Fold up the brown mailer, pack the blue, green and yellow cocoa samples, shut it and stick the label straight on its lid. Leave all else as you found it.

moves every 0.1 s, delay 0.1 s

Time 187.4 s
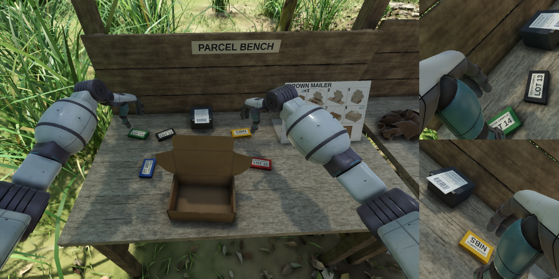C546 R542656427495600505473494596071t522512653i530604655m506604654e605620295 L407661437503600501464502407072t521488653i530396655m506396654e384614299 E500546

R490522542496510495500 L496528511
R495527523 L499519500501499502500
R498525508
R502517500
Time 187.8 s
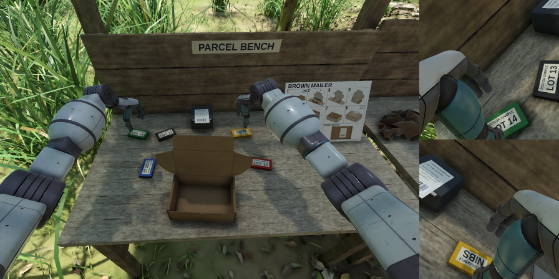C546 R539666442500600499483501599071t522512653i530604655m506604654e586615310 L405670442500600500469500405072t521488653i530396655m506396654e391612305 E500546

R503507499
R501502500
hold
hold
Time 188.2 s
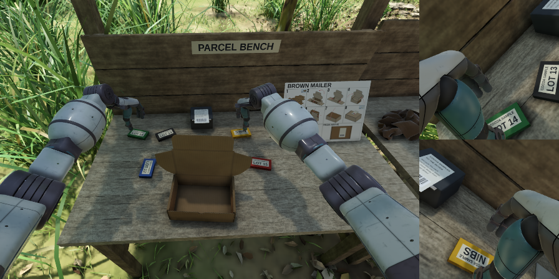C546 R539668442500600500483500599071t522512653i530604655m506604654e585616310 L405669442500600500469500405072t521488653i530396655m506396654e391612305 E500546

hold
hold
hold
L500500501
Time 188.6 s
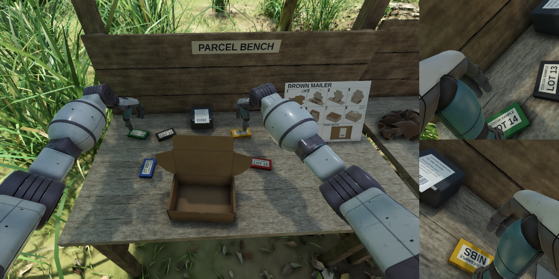C546 R539668442500600500483500599071t522512653i530604655m506604654e585616310 L405669442500600500469500405072t521488653i530396655m506396654e391612305 E500546

L500500501
hold
hold
R500512502500501500500 L500512500500499500500
R501526504 L500526500500498500500
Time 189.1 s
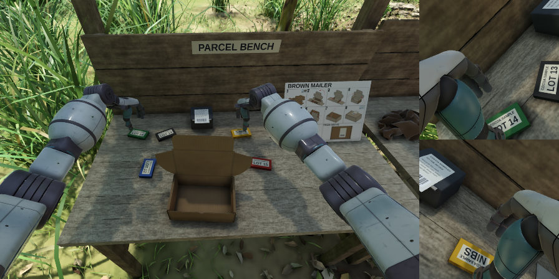C546 R539668442500600500483500599071t522512653i530604655m506604654e585616310 L405669442500600500469500405072t521488653i530396655m506396654e391612305 E500546

R500538504 L500539500
R500538505 L500539501500498500500
R500532504 L500532501
R501526501 L500525499
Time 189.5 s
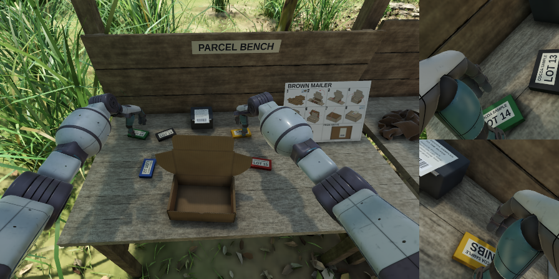C546 R539682444500600500484500599071t522512653i530604655m506604654e579618310 L405683442500600500471500404072t521488653i530396655m506396654e396615306 E500546

R501515499 L500515499
hold
hold
hold
